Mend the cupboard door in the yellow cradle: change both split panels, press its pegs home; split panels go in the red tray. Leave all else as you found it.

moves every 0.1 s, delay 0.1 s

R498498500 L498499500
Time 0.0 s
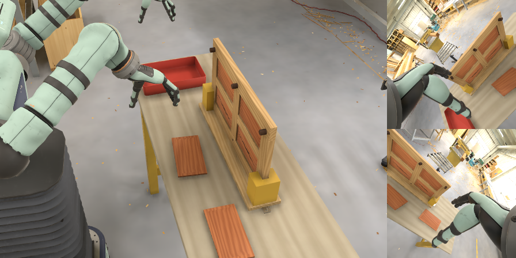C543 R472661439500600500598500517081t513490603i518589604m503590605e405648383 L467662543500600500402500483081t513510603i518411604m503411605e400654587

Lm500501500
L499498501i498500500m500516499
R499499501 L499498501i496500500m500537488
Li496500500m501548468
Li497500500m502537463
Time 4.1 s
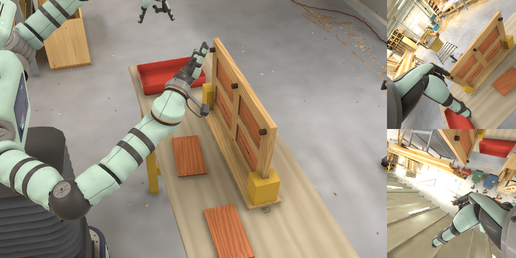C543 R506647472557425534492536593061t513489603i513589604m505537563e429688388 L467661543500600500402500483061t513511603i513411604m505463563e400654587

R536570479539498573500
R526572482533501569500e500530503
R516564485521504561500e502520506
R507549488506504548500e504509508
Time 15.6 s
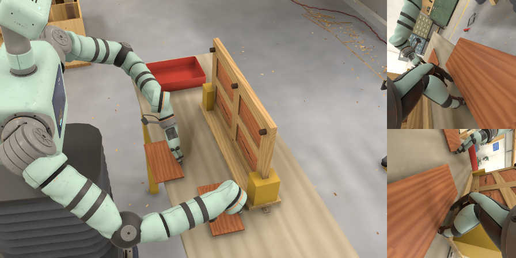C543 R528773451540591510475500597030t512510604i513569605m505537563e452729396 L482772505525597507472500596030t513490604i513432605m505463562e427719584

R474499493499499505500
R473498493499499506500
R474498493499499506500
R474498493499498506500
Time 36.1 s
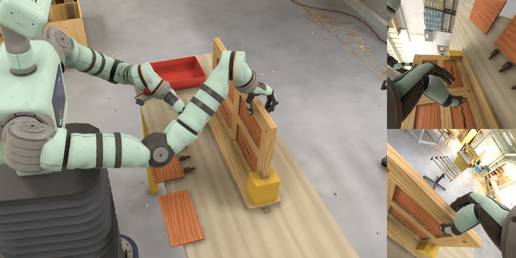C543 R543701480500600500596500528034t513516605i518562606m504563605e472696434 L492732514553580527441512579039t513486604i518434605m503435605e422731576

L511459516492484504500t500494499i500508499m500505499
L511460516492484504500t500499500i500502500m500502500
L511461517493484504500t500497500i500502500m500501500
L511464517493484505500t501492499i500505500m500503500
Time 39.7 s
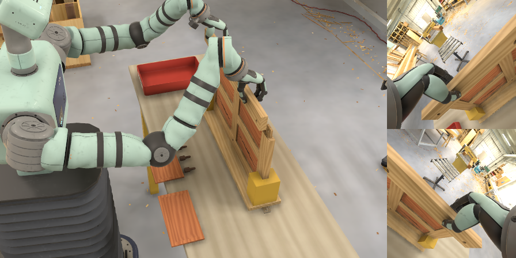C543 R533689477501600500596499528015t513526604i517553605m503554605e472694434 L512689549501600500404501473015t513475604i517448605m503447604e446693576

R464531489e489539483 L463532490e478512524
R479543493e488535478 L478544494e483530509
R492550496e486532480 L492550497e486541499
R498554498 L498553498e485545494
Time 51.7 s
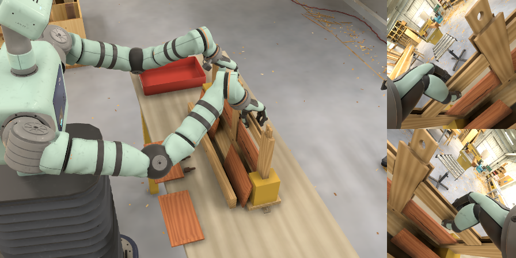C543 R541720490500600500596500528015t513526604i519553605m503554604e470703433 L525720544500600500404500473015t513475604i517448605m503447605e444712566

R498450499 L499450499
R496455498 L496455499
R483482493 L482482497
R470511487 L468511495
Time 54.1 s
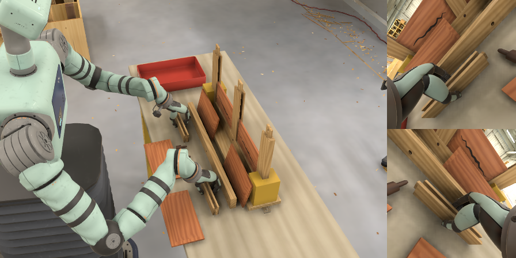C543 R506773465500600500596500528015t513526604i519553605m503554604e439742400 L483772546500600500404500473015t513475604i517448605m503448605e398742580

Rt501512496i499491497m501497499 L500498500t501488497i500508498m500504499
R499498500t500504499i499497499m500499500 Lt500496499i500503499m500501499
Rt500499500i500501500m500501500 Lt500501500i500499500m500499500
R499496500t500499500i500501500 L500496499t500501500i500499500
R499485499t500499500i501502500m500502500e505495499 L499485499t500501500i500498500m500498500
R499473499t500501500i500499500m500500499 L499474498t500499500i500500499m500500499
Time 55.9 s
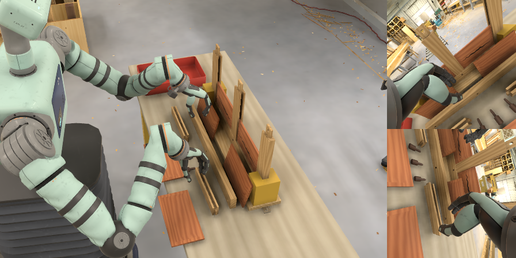C543 R497746458518594471569509572040t513513604i518566605m503566605e448731392 L501730512504599484404500473027t513480604i518441605m503441605e434733552

R492491495491485497500 L537484471494500498500e528466495
R492492496490484498500 L541492475494500498500e522470489
R492493496490484498500 L543501477495500497500e519471490
R493494495490485498500 L543509480496500497500e518469493
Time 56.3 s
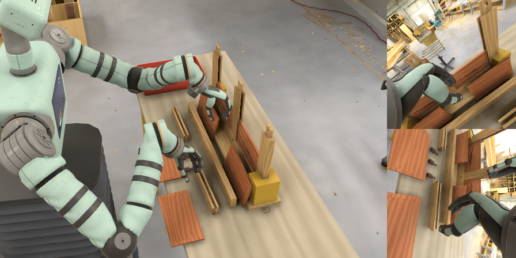C543 R494742456530588464551518584040t513513604i518566605m503566605e450727388 L518724499505597477404498473027t513480604i518441605m503441605e446719546

R493496495490485497500 L544515483495500497500e517468491
R493497496490485497500 L541519487495500497500e512474485
R493498496490485498500 L527526494e505491486
R493498496491485498500 L511532499
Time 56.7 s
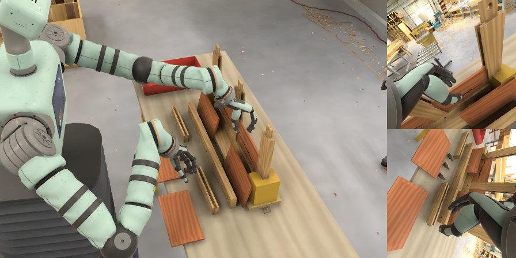C543 R492740453544580459529531591040t513513604i518566605m503566605e451723384 L539732489507595471404499473027t513480604i518441605m503441605e454706539

R493499495491484497500 L502532502
R494499496490484497500 L499525502t500497500i500503500m500503500
R494501496490485497500 L498514502t500492500i500508500m500505500
R494502495490485498500 Lt500490500m500506500
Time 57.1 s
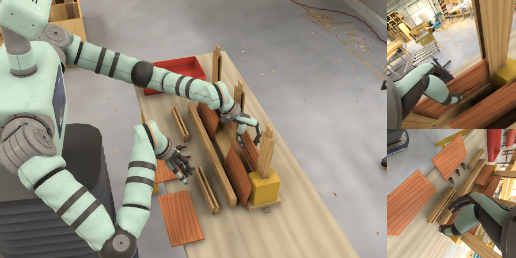C543 R490740451557572460509543590040t513513604i518566605m503566605e450721381 L540744489508595471404500473024t513479604i518443605m503442606e452710538

R493503495490485498500 Lt500496500m500506500
R493503495490485497500 Lt500496500i500501500m500506500
R494504495490485497500 Lt500498499i500503499m500501499
R494505495490484498500 Lt501491497i499507498m500502498
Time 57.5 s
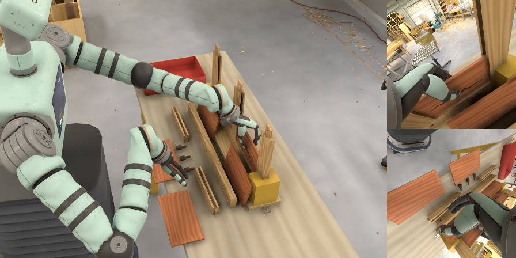C543 R488742449567564464493555583040t513513604i518566605m503566605e449720378 L541745489508595470404500473013t513473605i518448606m503448606e452710538

R493506495491484498500 Lt502485494i499511496m500504497
R492506494491485497500 Lt502485494i499511496
R492506494490485497500e492502494 Lt501485495i500512496m501505498
R493507494490485497500 L499496501t501486495
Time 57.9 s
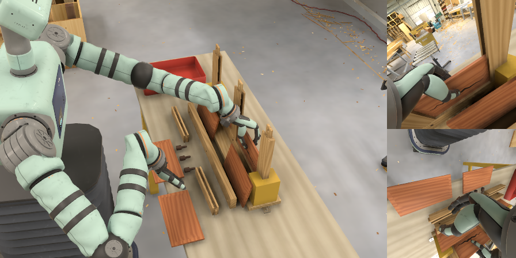C543 R486745446578557473476567571040t513513604i518566605m503566605e447719375 L541745489508595470404500473009t513471604i517449605m503448605e452710538

R492508494490485497500 L499484501
R491509494490485497500 L498470501
R491509494490484497500 L498459500
R491509494490484498500 L498452500
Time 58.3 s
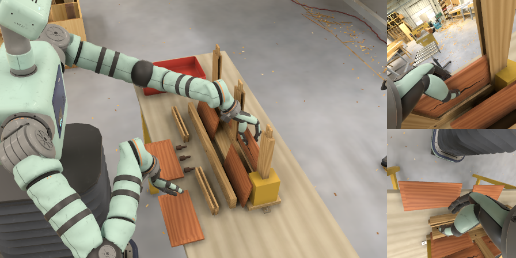C543 R483749444585549484465577553040t513513604i518566605m503566605e443719371 L541739489509595470404500472009t513471604i519449605m504449605e453708538

R491509493490485498500 L498448501
R490509493491485497500 L499448501
R489510493491485497500 L499449501
R489510493490485497500 L498449500e507469496
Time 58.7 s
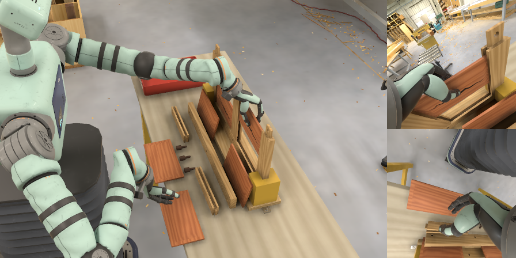C543 R480753441590545498458585532040t513513604i518566605m503566605e439718366 L541718489508595470404500473009t513471604i519449605m504449605e456699538

R488510492490484497500 L498448501
R488511492490484498500 L498448501
R488511492490485497500 L498449501
R488510493491486497500 L495452501
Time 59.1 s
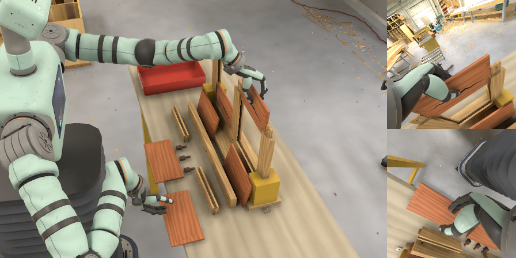C543 R475759437590541515458590505040t513513604i518566605m503566605e434715361 L541693489508595470404500473009t513471604i519449605m504449605e459682534

R489508494492488498500 L480466501500501501500
R492505496494491499500 L466483504501503502500
R495502499497495499500 L465501519503507505500
L469514534504511508500
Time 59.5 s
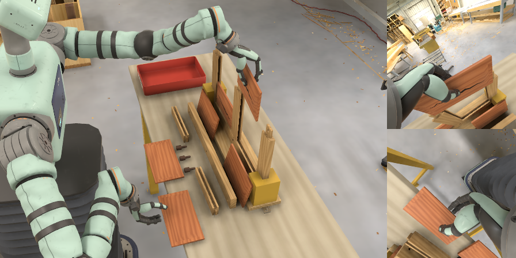C543 R471763435588541525461591490040t513513604i518566605m503566605e432714359 L533682489507595471403499475009t512471604i519450605m504448605e459680537

L473520542504513509500e494521536
L474521543505513509500t503485495
L474521543505513510500
L474521542505513510500
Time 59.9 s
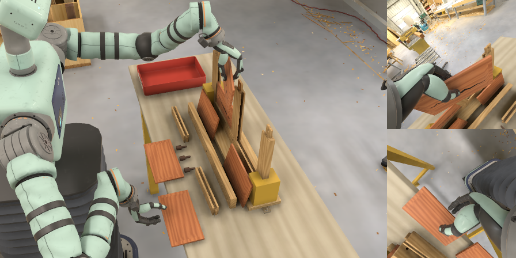C543 R471763435588540526461591489040t513513604i518566605m503566605e431713359 L519691508489597478401488494009t513471604i519450605m504448605e455692555

L475521542506514510500
L476522543506514510500e486511530
L476522544505513510500e484507533
L477522544505513510500e482502535
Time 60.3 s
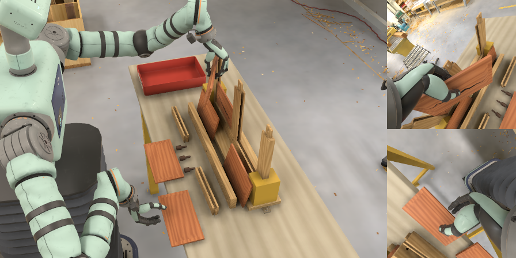C543 R471763435588540526461591489040t513513604i518566605m503566605e431713359 L508700526473596490404475512009t513471604i519450605m504448605e448697570

L478521544505513510500
L478522544505513511500e480498530
L478522544505514510500e480498527
L479522544505514510500e480497525
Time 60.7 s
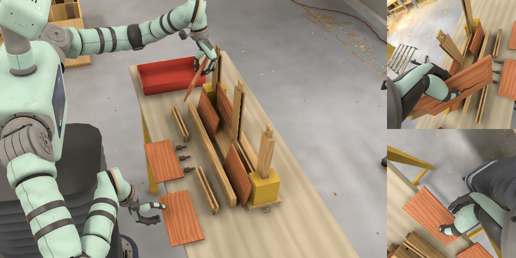C543 R471763435588540526461591489040t513513604i518566605m503566605e431713359 L499710545459591503413460528009t513471604i519450605m504448605e439697584

L479523544506513510500
L480523545506513510500
L481521544505513509500e483498516
L481522544505513509500e484496515
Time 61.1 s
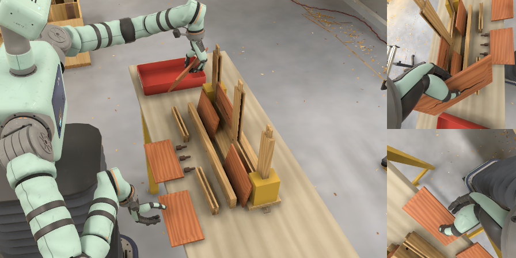C543 R471763435588540526461591489040t513513604i518566605m503566605e431713359 L490720565449584520426446541009t513471604i519450605m504448605e431696592

L482522544506514509500e486498512
L483521544506514509500e488499510
L483521544505513509500e490500508
L484521544505513509500e491504505
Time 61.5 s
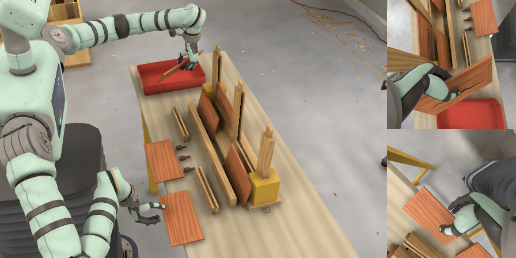C543 R471763435588540526461591489040t513513604i518566605m503566605e431714359 L483729583445576535442435549009t513471604i519450605m504448605e426696596

L484521544506513509500e493504504
L485521544506513509500e495507502
L486522544506514509500
L487522544506514509500
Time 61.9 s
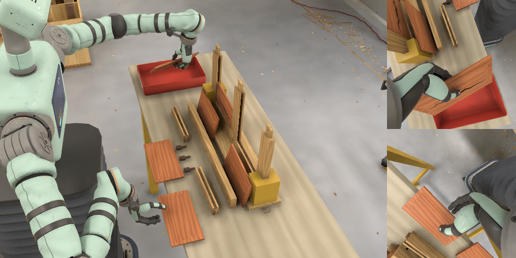C543 R471763435588540526461591489040t513513604i518566605m503566605e432714359 L475740606443563553465423553009t513471604i519450605m504448605e422699599

L487524542505513508500t504485494m499504499
L488525537505512507500
L493515522504507504500
L497504506502503501500
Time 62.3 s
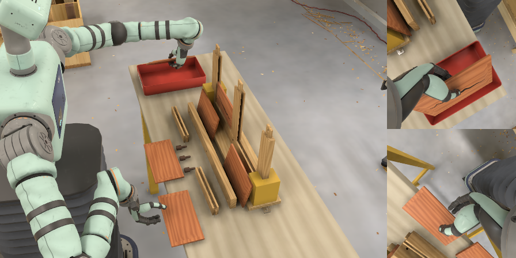C543 R471763435588540526461591489040t513513604i518566605m503566605e432714359 L471749623447554566483417553009t514471604i519450605m503448605e421704597

hold
Li498512495
hold
hold
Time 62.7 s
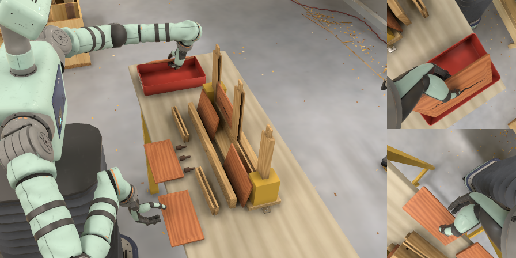C543 R471763435588540526461591489040t513513604i518566605m503566605e432714359 L470751625448552568485416552009t514471604i519449605m503448605e421705597

L499517500
L499534501
L499531500t501486495
L500520499
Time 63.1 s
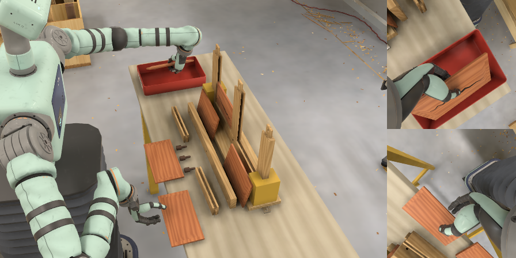C543 R471763435588540526461591489040t513513604i518566605m503566605e432714359 L470758625448552568485416552009t514470604i517449605m503449605e422709595

L499509499
hold
hold
L499498499
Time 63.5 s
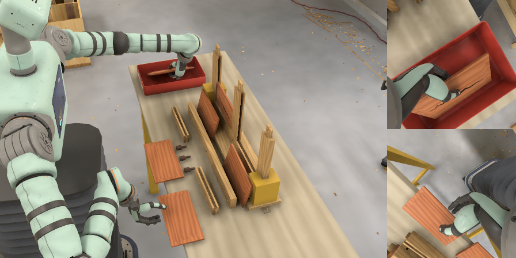C543 R471763435588540526461591489040t513513604i518566605m503566605e432714359 L470764625448552568485416552009t513471604i517449605m503449605e422711593

R499501499 Lt501489496i500509497m501503499
R500510499 Lt500496499i500503499m500501500
R502518500500501500500 L499497498t500501500i500499500m500499500
R510518502 Lt500501500
